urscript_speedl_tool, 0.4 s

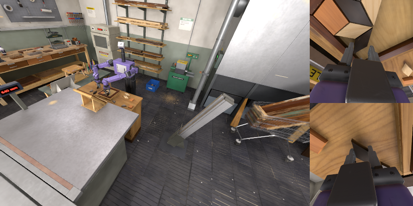R -855 1075 1634, 0 100 0, 79 0 -62, 37. L -638 1058 1435, 0 100 0, 92 0 38, 43. Base. Camera 1115, 6 64 77, 100 -10 0

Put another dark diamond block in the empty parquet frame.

speedl(in_tool([0.055, 0.181, -0.068, 0.00, -0.01, -0.23]), a=5) # right
rq_move(181) # right
speedl(in_tool([-0.191, 0.069, -0.013, 0.00, 0.00, -0.40]), a=5) # left
rq_move(119) # left
set_base([0.000, 0.000, 0.000])
